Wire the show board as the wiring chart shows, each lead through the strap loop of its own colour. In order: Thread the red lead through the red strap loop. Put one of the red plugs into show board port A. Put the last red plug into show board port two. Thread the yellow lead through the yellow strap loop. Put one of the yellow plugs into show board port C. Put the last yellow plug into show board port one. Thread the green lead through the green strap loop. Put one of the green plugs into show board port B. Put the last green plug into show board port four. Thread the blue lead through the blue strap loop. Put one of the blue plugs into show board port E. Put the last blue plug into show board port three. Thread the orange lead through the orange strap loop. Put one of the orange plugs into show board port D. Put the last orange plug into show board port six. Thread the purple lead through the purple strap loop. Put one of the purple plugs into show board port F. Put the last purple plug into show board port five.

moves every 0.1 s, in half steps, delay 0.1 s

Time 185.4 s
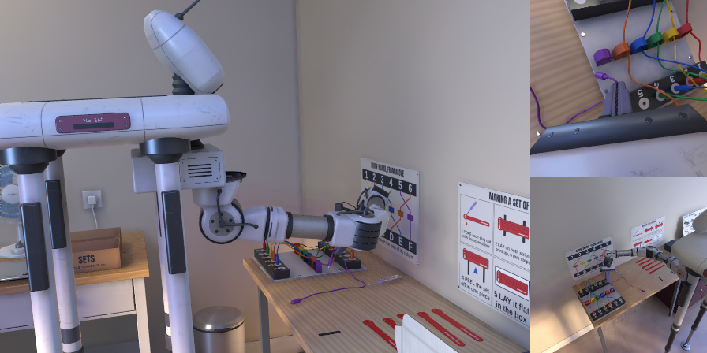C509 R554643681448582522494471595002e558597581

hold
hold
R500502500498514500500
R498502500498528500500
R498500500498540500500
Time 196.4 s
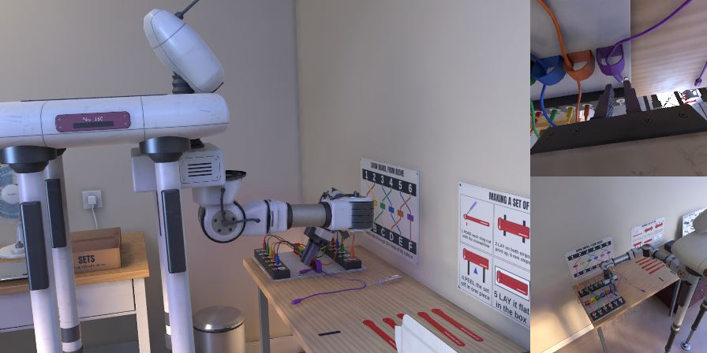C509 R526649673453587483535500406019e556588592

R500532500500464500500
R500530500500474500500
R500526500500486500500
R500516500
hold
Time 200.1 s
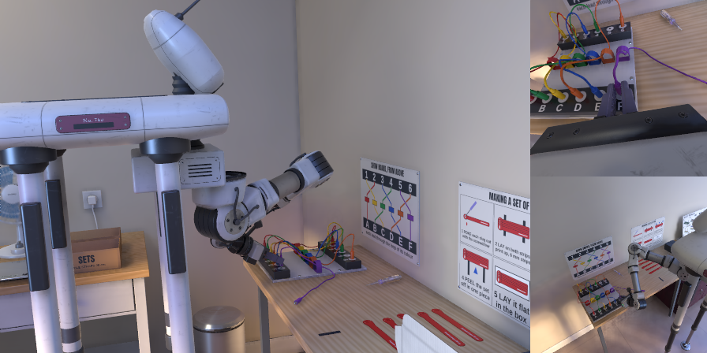C509 R508644669580550534539500408011e532563628

R500526500
R500528500
R500522500
hold
hold
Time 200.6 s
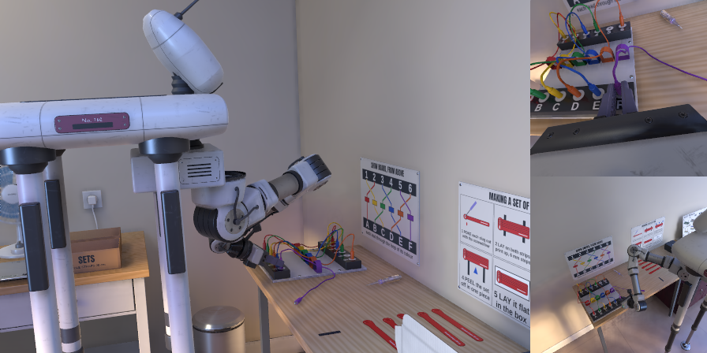C509 R508646669581547535539500408011e531565630

R500514500
R500508500
R500502500
R500498500
hold
hold
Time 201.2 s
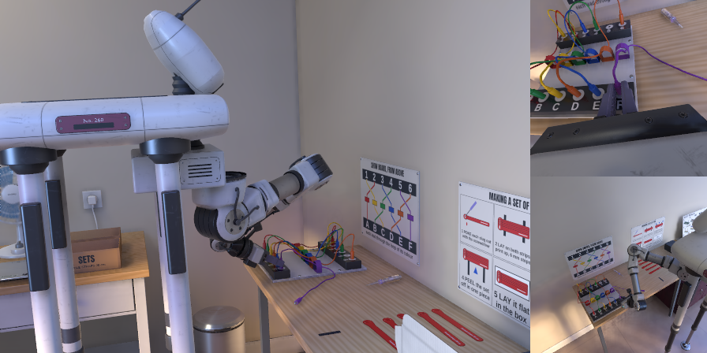C509 R508646669580549534539500408011e532565629

R500496498500500500510
hold
hold
hold
R496500499
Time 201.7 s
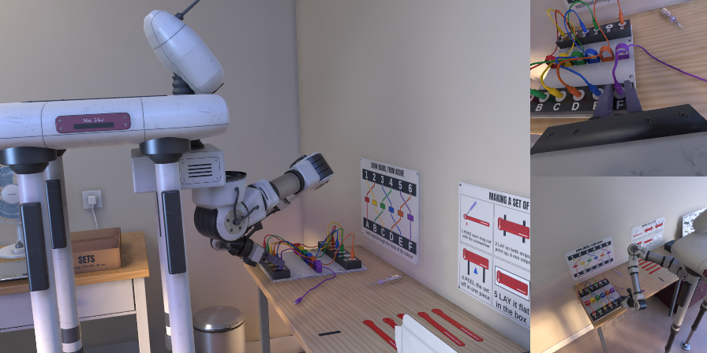C509 R508645669580550534539500408021e532564628

R482490492
R466476486499500502500
R459454484495500512500
R468440487488500526500e522454464
R491434498482496542500e554444418
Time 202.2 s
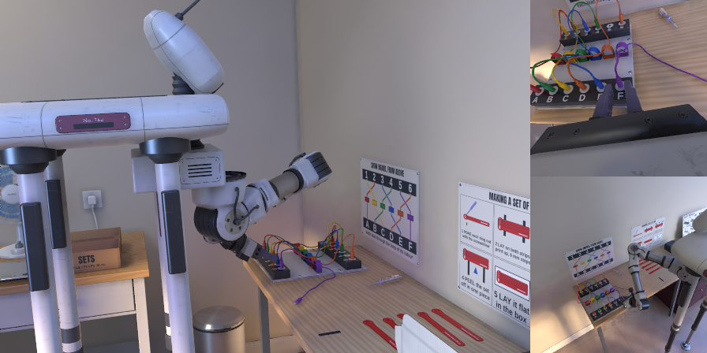C509 R501639666577555533539500408021e532563629

R513442509474490554500
R537470517467478564500
R555500513460468570500
R556524469455460569500
R546530420453458567500
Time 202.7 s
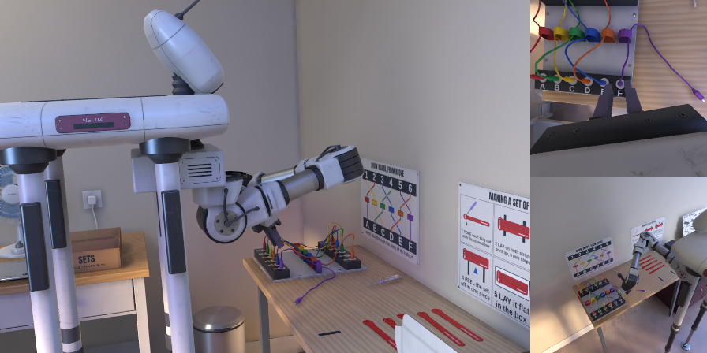C509 R508631668535592520554498416021e550556600

R530530383453460559500e544566363
R521528371455466550500
R515530364455468542500
R516530366454470538500
R518538376452472533500
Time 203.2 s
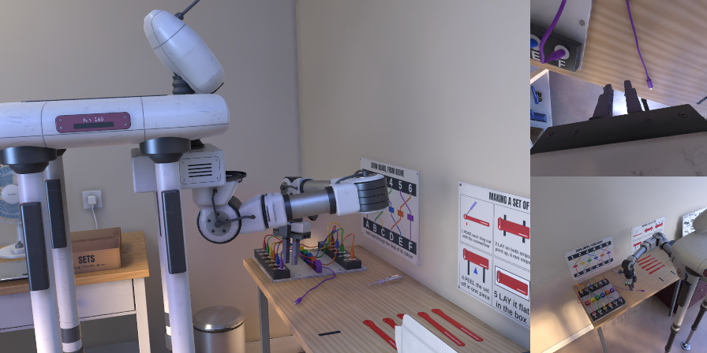C509 R514638638488598486578500437021e560570568

R519544394457474527500
R516546424468480518500
R515538451478488512500
R508524475
hold
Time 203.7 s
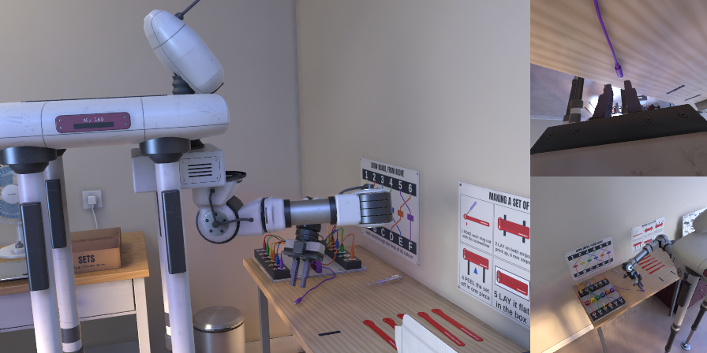C509 R517648618475587457587501451021e560577559

hold
hold
hold
R500514500500498500500
R500528498e500522506
R500540498500498498500
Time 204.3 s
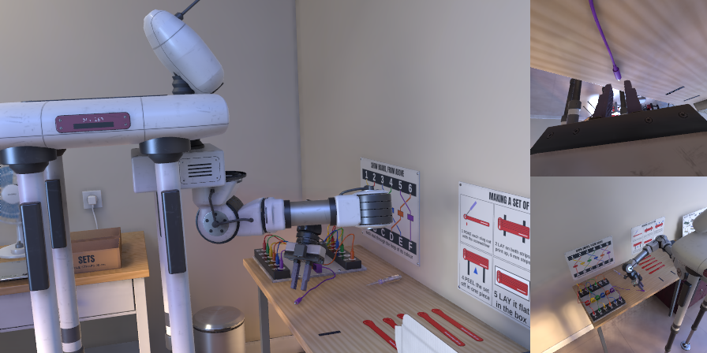C509 R518649617476587456588500452021e560578559

R500540498500498498500
R500534498
R500524498
R500514500
hold
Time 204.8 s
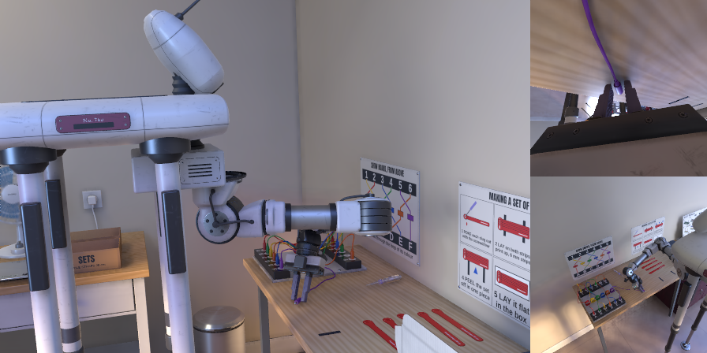C509 R517658617477587456588499453021e561583561

hold
R500506500500500500479
hold
hold
hold
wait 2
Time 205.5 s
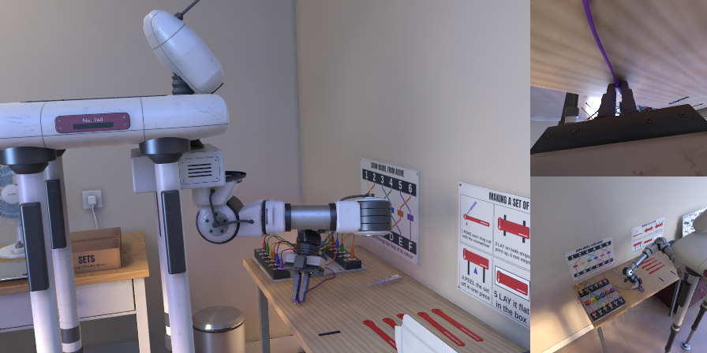C509 R517658617477587456588500453011e561583561

R500494500504500499500
R500474500507502496500
R509448510511506493500
R524426529516508492500
R542424553518510489500
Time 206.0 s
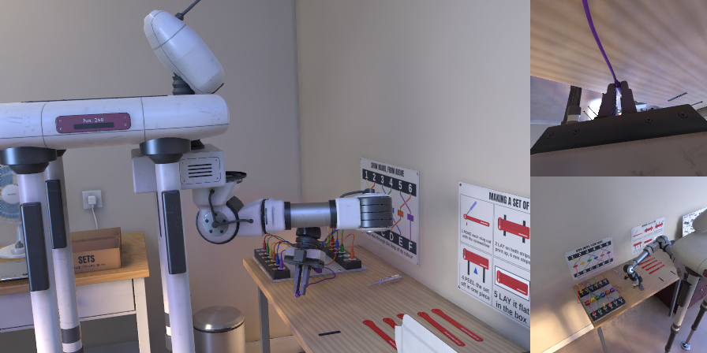C509 R519651618479590461587499451011e560579558

R562434575520510489500
R572446589520510489500
R575448595520508489500e500484533
R575448595519510487500
R577448592521510484500
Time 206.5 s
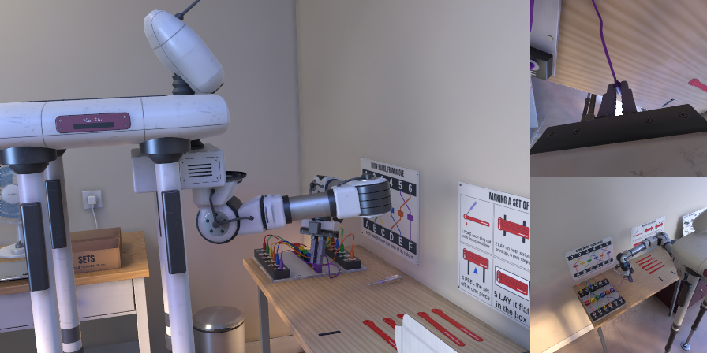C509 R535635638485596478583500444011e560571561

R575450593521510484500
R575450595519508485500
R576450596519510485500
R574452597522512482500
R564460599527516477500
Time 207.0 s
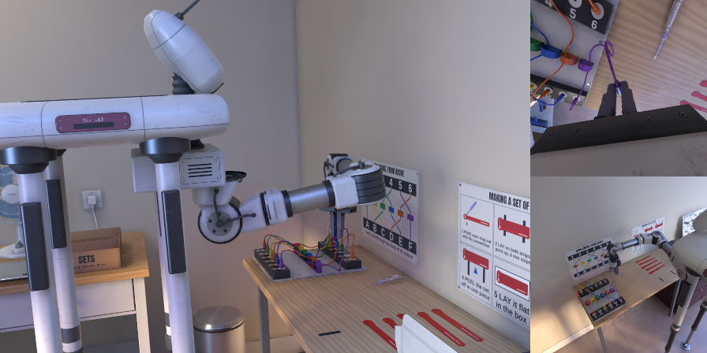C509 R554622661496600495578500437011e559565573

R551472607533524469500
R534488613539532459500
R520502613544538452500
R508520599544538444500e485490553
R503540578542536438500e484504560
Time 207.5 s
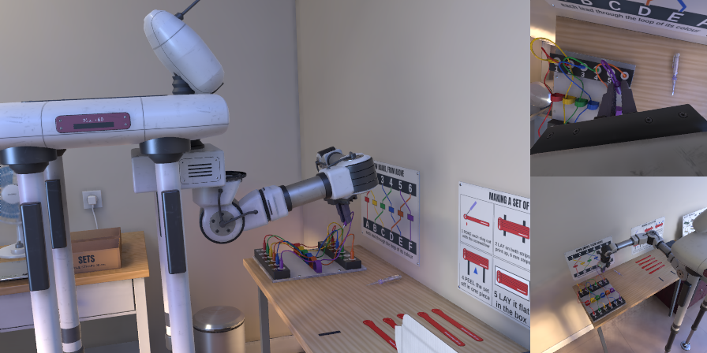C509 R564618688531593521559499419011e556560584

R501554547538530439500
R502560518534520446500
R501562498526514454500
R500564494520510464500
R499558496512506472500
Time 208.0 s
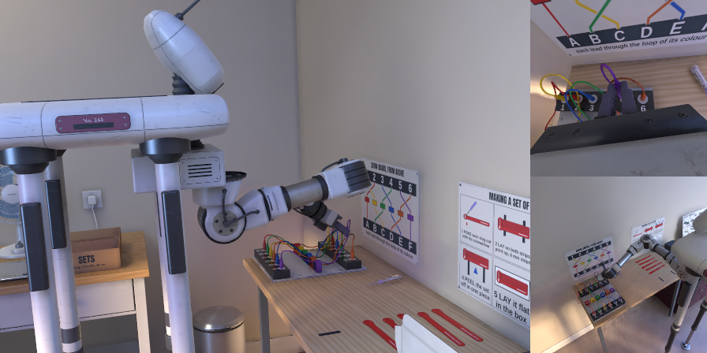C509 R565631695573560533541500409011e554565596

R500550498508504482500
R500532498
R500516498
hold
R500502500
